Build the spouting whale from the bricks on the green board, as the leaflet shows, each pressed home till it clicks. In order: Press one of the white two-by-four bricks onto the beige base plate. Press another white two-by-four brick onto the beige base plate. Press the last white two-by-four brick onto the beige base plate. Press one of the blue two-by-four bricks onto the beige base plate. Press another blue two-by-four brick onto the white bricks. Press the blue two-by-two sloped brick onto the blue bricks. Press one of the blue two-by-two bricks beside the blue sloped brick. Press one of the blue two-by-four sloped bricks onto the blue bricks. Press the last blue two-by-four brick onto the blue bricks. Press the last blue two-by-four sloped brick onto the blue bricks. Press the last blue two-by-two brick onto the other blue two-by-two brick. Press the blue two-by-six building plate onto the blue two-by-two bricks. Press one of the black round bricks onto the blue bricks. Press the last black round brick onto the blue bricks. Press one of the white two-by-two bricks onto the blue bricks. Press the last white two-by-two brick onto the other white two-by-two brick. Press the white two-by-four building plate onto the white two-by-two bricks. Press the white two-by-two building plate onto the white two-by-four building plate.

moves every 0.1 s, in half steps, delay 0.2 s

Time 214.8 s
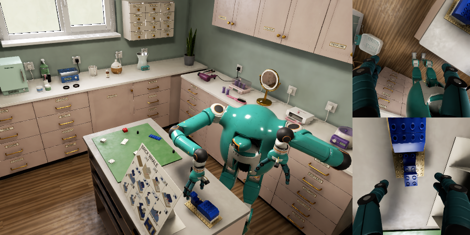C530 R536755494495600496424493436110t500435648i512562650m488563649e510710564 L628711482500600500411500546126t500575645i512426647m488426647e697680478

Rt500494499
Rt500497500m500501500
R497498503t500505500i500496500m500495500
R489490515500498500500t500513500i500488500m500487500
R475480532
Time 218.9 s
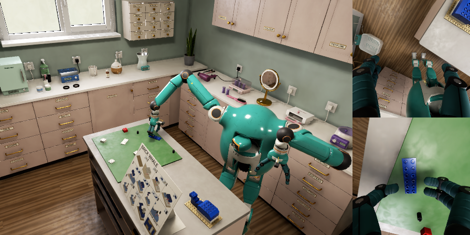C530 R472767642500600500453500412047t500468629i512531630m488532631e523655654 L628711482500600500411500546126t500575645i512426647m488426647e697680478

R502512501
hold
hold
hold
Rt500507500i500492500m500492500
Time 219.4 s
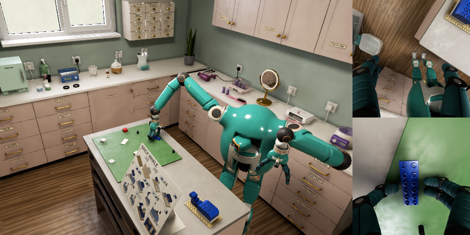C530 R472775642499600500453499412046t500468629i512531630m488531630e519659653 L628711482500600500411500546126t500575645i512426647m488426647e697680478

R500504500t500514500i500488500m500488500
hold
Rt500501500i500499500m500499500
Rt500504497i500497498m500497498
Rt500509495i500492496m500493496
Rt500511494i500491496m500491496
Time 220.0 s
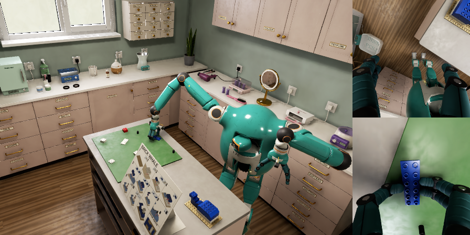C530 R472775642500600500453500412029t500477629i512523630m488523630e519659653 L628711482500600500411500546126t500575645i512426647m488426647e697680478

Rt500512495i500489497m500489497
Ri500489497
Rt500513494
hold
Rm500490496
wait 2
R501482498
R502460492500496500500
R507444466500488500500
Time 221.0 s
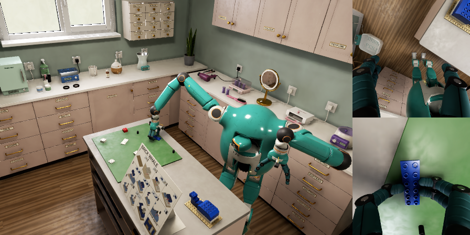C530 R472775642500600500453500412026t500478629i512521630m488521629e519659653 L628711482500600500411500546126t500575645i512426647m488426647e697680478

R515444433500482500500t500511494i500491496m500491497
R523460402501478498500
R528478383501474498500
R529488373500472500500
R528490375500474500500
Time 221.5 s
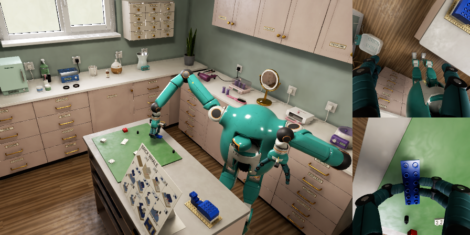C530 R475763629500600500464500407025t500479629i512521630m488521630e524653653 L628711482500600500411500546126t500575645i512426647m488426647e697680478

R528490375500474500500t500510494m500492496
R530490375498474499500i500492496
R531490373498474499500
R530490375500474500500
R536490375500474500500
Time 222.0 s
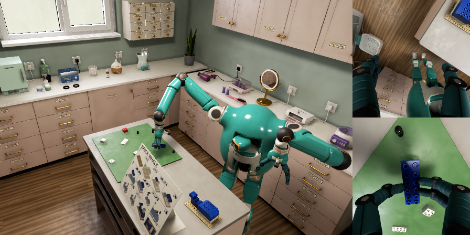C530 R483760595500600500489500401025t500479629i512521630m488521630e515659647 L628711482501600500411500546126t500575645i512426647m488426647e697680478

R540490376498474499500
R547490381498474499500
R553490381500472500500
R560490385500472500500
R566492389500474500500e479570390
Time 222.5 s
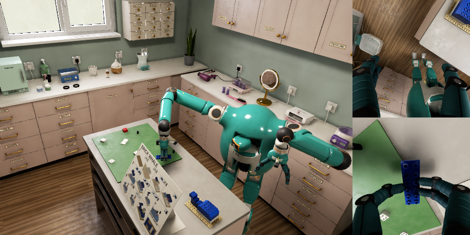C530 R493757561500600500513500401025t500479629i512521630m488521630e499683634 L628711482501600500411500546126t500575645i512426647m488426647e697680478

R569492390499474502500
R573490391497474501500
R573492393498474499500
R572496395500474500500
R573496391500472500500
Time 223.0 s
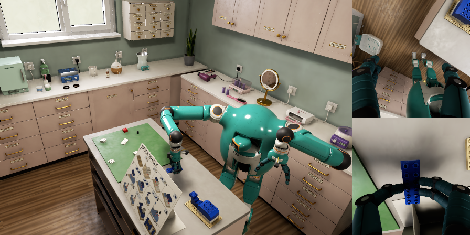C530 R510754531500600500537500407025t500479629i512521630m488521630e494702604 L628711482501600500411500546126t500575645i512426647m488426647e697680478

R573498393498474499500
R564502407498478499500
R552506424500480500500
R537510445497486501500
R524512466497490501500
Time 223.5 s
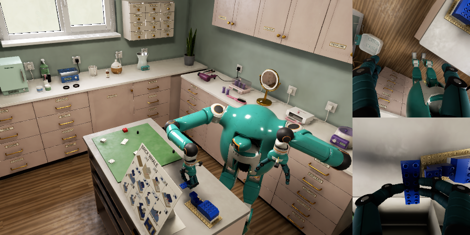C530 R528753505500600500556500417025t500479629i512521630m488521630e504708572 L628711482501600500411500546126t500575645i512426647m488426647e697680478

R512514483
R504514493
R501512498
R500508500
R500504500
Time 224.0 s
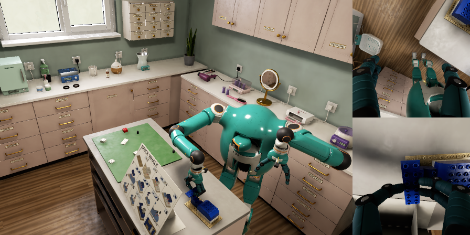C530 R535756494500600500564500424025t500479629i512521630m488521630e510710563 L628711482501600500411500546126t500575645i512426647m488426647e697680478

hold
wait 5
R501504503498500499500
R503506503496500499500
R501506503
R500506500498500499500
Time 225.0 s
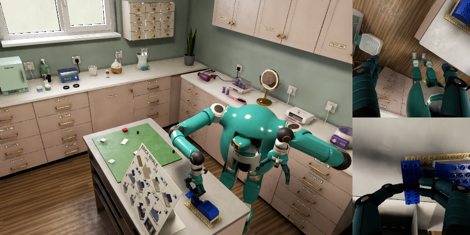C530 R535758494500600499564499423025t500479629i512521630m488521630e510710564 L628711482500600500411500546126t500575645i512426647m488426647e697680478

R502508501
R502510501
R500514500
R502520501
R502524501503500499500
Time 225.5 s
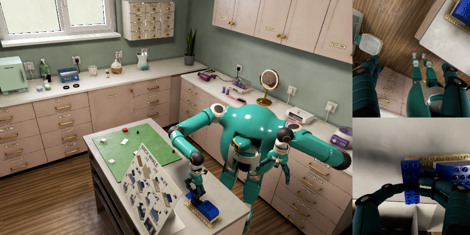C530 R536760494500600497564498423025t500479629i512521630m488521630e509712565 L628711482500600500411500546126t500575645i512426647m488426647e697680478

R503524499t500511495i500490496m500491496
R502524501t500512495m500491497
Rt500514494m500490497
hold
hold
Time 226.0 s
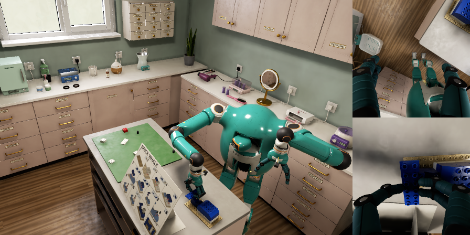C530 R536761494501600497564497423026t500477628i512520628m488521628e510713565 L628711483500600500411500546126t500575645i512426647m488426647e697680478

R499512502t500507498i500495499m500495499e498498499
R499504502t500499500i500499500m500499500e497494501
R499500502500500500500t500498500i500501500m500501500
R499496502t500497500i500503500m500503500
R499494502t500496500i500505500m500505500
R500490500t500496500
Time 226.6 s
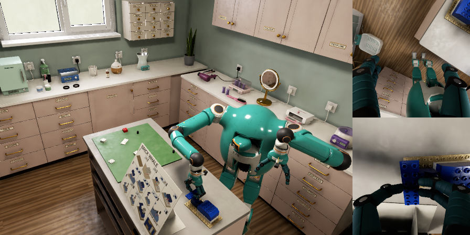C530 R536761494501600497564497423027t500477628i512520628m488520628e509712565 L628711482501600501411500546126t500575645i512426647m488426647e697680478

R500470500t500496501i500504501m500504501
R498450499
R500462500i500503502m500503502
R500488500
hold
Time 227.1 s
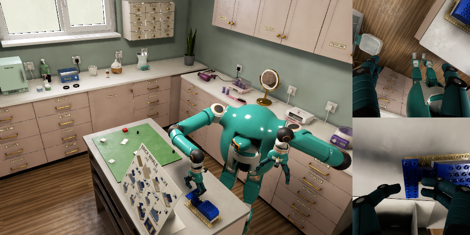C530 R536756494501600497564497423036t500472628i512526629m488526629e509709565 L628711482500600500411500546126t500575645i512426647m488426647e697680478

hold
R500500500t500500501
Rt500495506i500506506m500506506
Rt500481515i500520514m500520514
Rt500465516i500536516m500536516
Rt500465511i500539510m500539510
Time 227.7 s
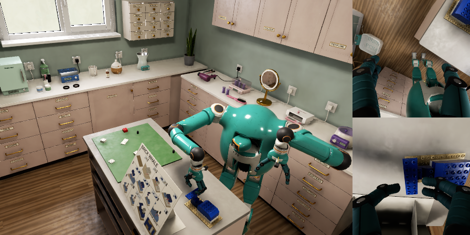C530 R536753494501600497564497423042t500470631i512529632m488529632e509708565 L628711482500600500411500546126t500575645i512426647m488426647e697680478

Rt500471502
Rt500485499
Rt500493499i500504500m500504500
hold
R499500502t500505500i500495500m500495500
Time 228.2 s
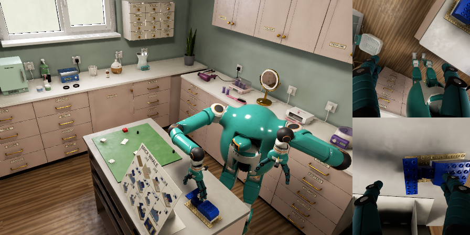C530 R536753494501600497564497423126t500425646i512574647m488574647e509708565 L628711482500600500411500546126t500575645i512426647m488426647e697680478

R491490514t500512500i500488500m500488500
R479480531t500512500
R461482555502502501500t500510499i500490499m500490499
R446492577t500507500i500489500m500489500
R434498594t500505500i500489500m500489500
R431500604t500505500i500488500m500488500
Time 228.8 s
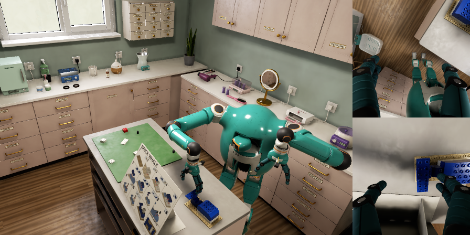C530 R531750500501600497564497423107t500438646i512562647m488562647e505706571 L628711482500600500411500546126t500575645i512426647m488426647e697680478

R427502607t500506500i500489500m500489500
R429504603502502501500t500507500i500489500m500489500e476466620
R428506605t500508500i500488500m500488500
R427506607503502499500t500509500i500488500m500488500
R428506605t500509500i500488500m500488500
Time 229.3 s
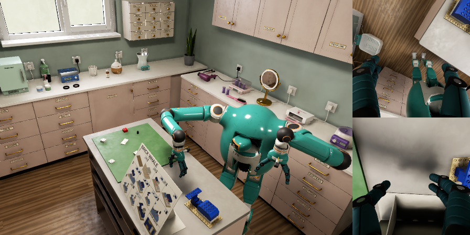C530 R511750531500600497563498422079t500447646i512544647m488544647e495701601 L628711482500600500411500546126t500575645i512426647m488426647e697680478

R426504604t500509500i500488500m500488500
R428506605502502501500t500508500i500488500m500488500
R429506603t500511500i500495500m500495500
R429506603t500512500i500494500m500494500
R426506606t500512500
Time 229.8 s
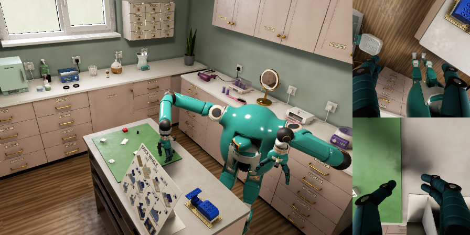C530 R493751557500600498562499422052t500459646i512528647m488528647e498685632 L628711482500600500411500546126t500575645i512426647m488426647e697680478

R426506606500502500500t500506500i500499500m500499500
R428504605t500506498i500493498m500493498
R429504603502502501500t500504500i500499500m500499500
R426506604t500506499i500496499m500496499
R428508605t500511497i500493498m500493498
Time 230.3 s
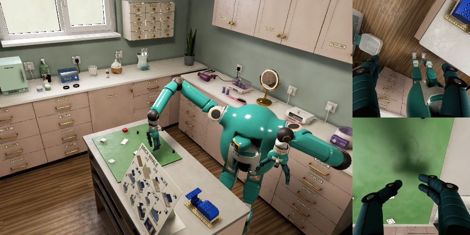C530 R472753588500600499561499421031t500473645i512521646m488521646e510664644 L628711482500600500411500546126t500575645i512426647m488426647e697680478

R429506609t500501500i500499500m500499500
R435506609502502501500t500499501i500503501m500503501
R439506611
R442506614
R446506615
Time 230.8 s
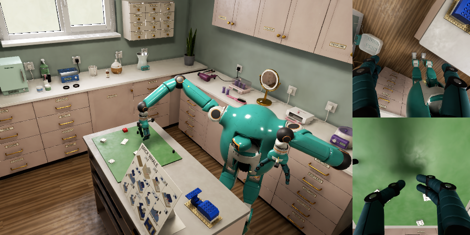C530 R453755618500600500560499420025t500478645i512520646m488520646e513662646 L628711482500600500411500546126t500575645i512426647m488426647e697680478

R453508613
R459508607
R467510588
R476514562
R486518536
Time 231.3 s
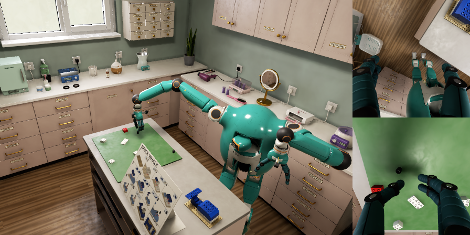C530 R440756648501600500560499420028t500477646i512522647m488522647e510668647 L628711482500600500411500546126t500575645i512426647m488426647e697680478

R494518517
R498512506
hold
hold
hold
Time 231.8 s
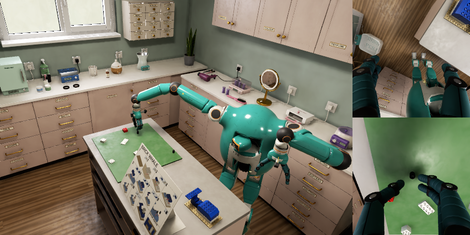C530 R438760655500600500560500420028t500477646i512522647m488522647e506674646 L628711482500600500411500546126t500575645i512426647m488426647e697680478

hold
R501526498
R503548497
R503540497
R500514500499502502500
hold
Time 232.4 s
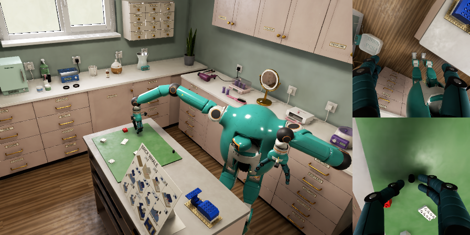C530 R438766654500600500560500420028t500477646i512522647m488522647e505676645 L628711482501600500411500546126t500575645i512426647m488426647e697680478

hold
hold
hold
R500508500t500505500i500495500m500495500
R500514500
R500512500t500505500i500495500m500495500
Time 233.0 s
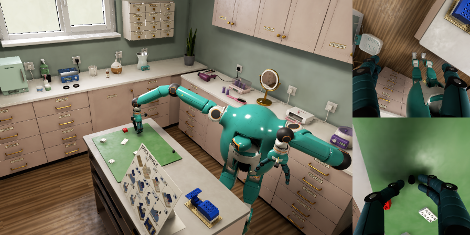C530 R438767654500600500559500420028t500477646i512522647m488522647e505677645 L628711482500600500411500546126t500575645i512426647m488426647e697680478

Rt500505500i500495500m500495500
Rt500505500i500495500m500495500
Rt500505500i500495500m500495500
Rt500505500i500495500m500495500
Rt500505500i500495500m500495500
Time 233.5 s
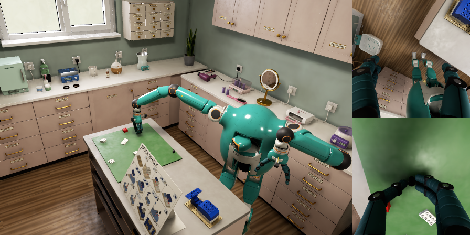C530 R438769654500600500559500420014t500484646i512515647m488515647e505678645 L628711482500600500411500546126t500575645i512426647m488426647e697680478

Rt500500499i500499500m500495500
Rt500499499i500500499m500495500
Rm500494500
Rt500505499i500495499m500499499
Rt500509498i500492498m500496498
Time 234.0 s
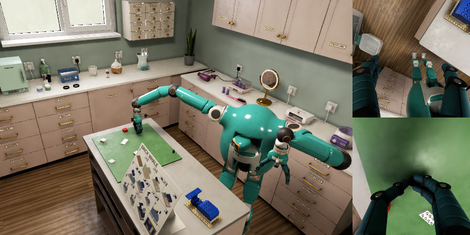C530 R438769654500600500559500420008t500486646i512513647m488509647e505678645 L628711482500600500411500546126t500575645i512426647m488426647e697680478

Rt500510497i500492498m500496497
R500502500i500492497
Ri500491497
hold
Rt500508497
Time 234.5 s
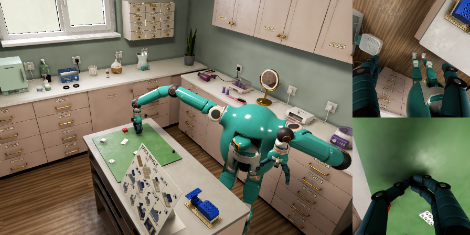C530 R438769654500600500559500420004t500488646i512513647m488506646e505678645 L628711482500600500411500546126t500575645i512426647m488426647e697680478

hold
Ri500490496
Rt500509496
R500498500
R500478500
R502458492i500489496
R516448463t500509496
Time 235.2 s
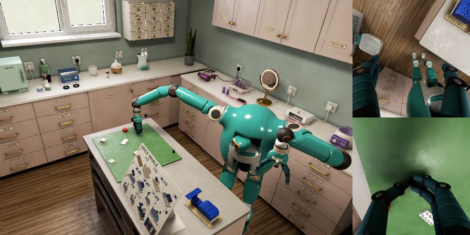C530 R438769654500600500559500420003t500489645i512512647m488506646e505678645 L628711482501600500411500546126t500575645i512426647m488426647e697680478

R529454430
R538468401
R545484386501498498500
R551490382
R554492381
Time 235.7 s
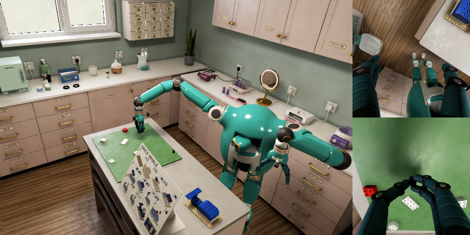C530 R445758637499600500560500420003t500489645i512512647m488506646e510667647 L628711482501600500411500546126t500575645i512426647m488426647e697680478

R557492384
R562494386t500510496i500488495m500498499
R564494386
R568492388498498499500i500487495
R569492390
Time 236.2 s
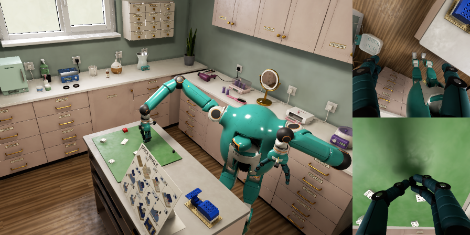C530 R458756609499600501560501420003t500489645i512512647m488506646e512662646 L628711482501600500411500546126t500575645i512426647m488426647e697680478

R573492391t500507497i500489495m500499500
R573494391501500498500
R573494391
R571494393
R573492393498498499500e457582440
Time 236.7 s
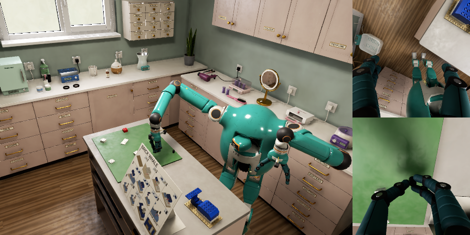C530 R479754575500600500561501421004t500489645i512512647m488507646e507669642 L628711482501600500411500546126t500575645i512426647m488426647e697680478

R573492391e461580420 Le500498500
R573492391500498500500e468578405
R573494391e477572389
R571492391e490560383
R571492393e502548379
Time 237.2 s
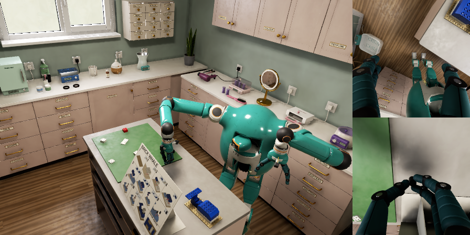C530 R498751546500600500562500422004t500489645i512512647m488507646e496691624 L628711482501600500411500546126t500575645i512426647m488426647e697680478

R573492391e513536376
R575496392500498500500
R573492391
R573492391
R571494393
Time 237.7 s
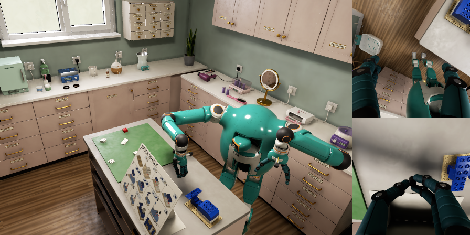C530 R518749516500600501562500422004t500489645i512512647m488507646e497703590 L628711482501600500411500546126t500575645i512426647m488426647e697680478

R571494393497498501500t500509496i500488495
R573496391
R574496389498498499500m500498499
R573498391t500510495i500487494m500497499
R564502405t500511495i500486494
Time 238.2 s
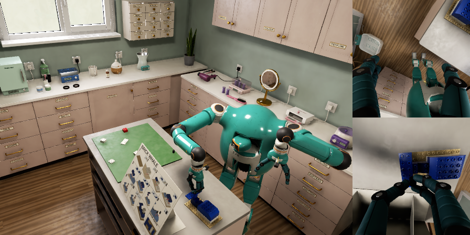C530 R537748487500600501563501423003t500489645i512512647m488507646e512705559 L628711482501600500411500546126t500575645i512426647m488426647e697680478

R553506421
R535510444
R522514463497498501500
R511514480t500509497i500487495m500498500
R503514490t500507497i500489495m500499499
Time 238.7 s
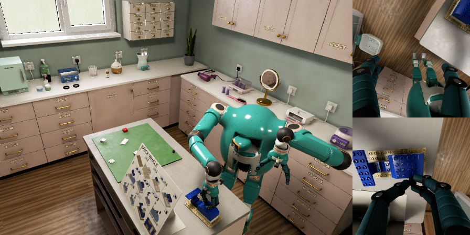C530 R551749467500600501564501423003t500489645i512512647m488506646e537701539 L628711482501600500411500546126t500575645i512426647m488426647e697680478

R499512497
R500508500t500508497m500499500
R500504500i500489496m500499500
hold
hold
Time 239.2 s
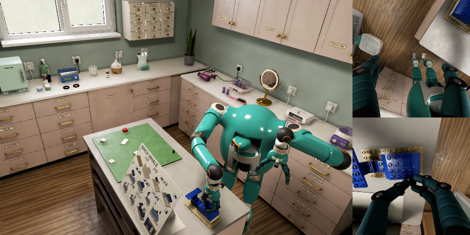C530 R553752464500600500564500423004t500489645i512512647m488507646e540702537 L628711482500600500411500546126t500575645i512426647m488426647e697680478

hold
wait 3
R499504504494500498500
R498506508489500496500e459510522
R498508508491500495500
R499506502
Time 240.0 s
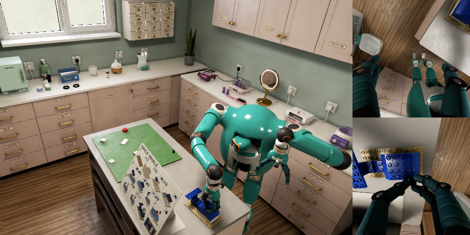C530 R553752464500600498564499423004t500489645i512513647m488507646e538703538 L628711482500600500411500546126t500575645i512426647m488426647e697680478

R502510501
R503510499
R500510500
R499508502
R499510502
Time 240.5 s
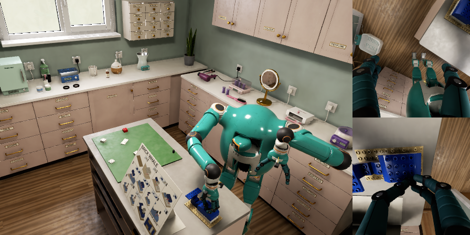C530 R552755465502600494564494424004t500489645i512513647m488507646e534705541 L628711482500600500411500546126t500575645i512426647m488426647e697680478

R500510500502500501500t500510496i500487495m500498499
Rt500511495i500486494m500497499
hold
hold
hold
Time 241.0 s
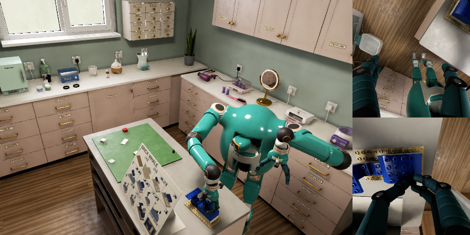C530 R552755465502600495564495424003t500489645i512513647m488506646e535705540 L628711482500600500411500546126t500575645i512426647m488426647e697680478

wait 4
R500508500
R500512500
hold
hold
hold
R500506500
R500502500
R501498498
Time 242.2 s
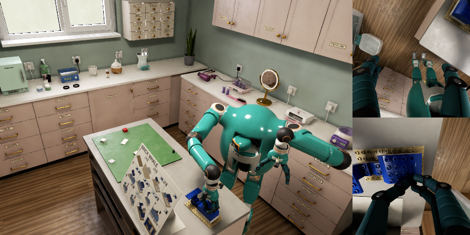C530 R552756465502600495564495424002t500490645i512513647m488506646e535705540 L628711482501600500411500546126t500575645i512426647m488426647e697680478

hold
R500496500
Rt500507497i500489496m500499500
hold
R500500500498500499500i500488495
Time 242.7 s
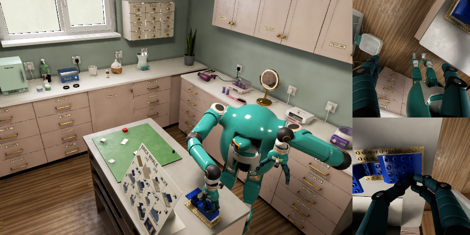C530 R552755465502600495564495424003t500490645i512513647m488506646e535705540 L628711482500600500411500546126t500575645i512426647m488426647e697680478

Rm500499499
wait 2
Rt500506498i500491497
Rt500502499i500497499
Rt500499500i500501500m500501500
Rt500498500i500502500m500502500
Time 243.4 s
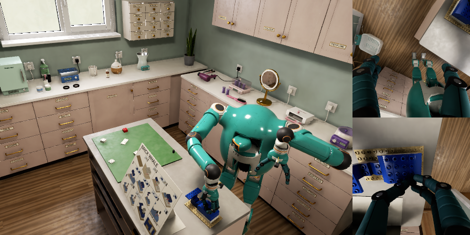C530 R552755465502600494564494424003t500489645i512513647m488507646e534705541 L628711482500600500411500546126t500575645i512426647m488426647e697680478

Rt500497500i500503500m500504500
Rt500496500i500504500m500505500
Rt500492500i500508499m500514500
Ri500506499
Ri500502499m500508500
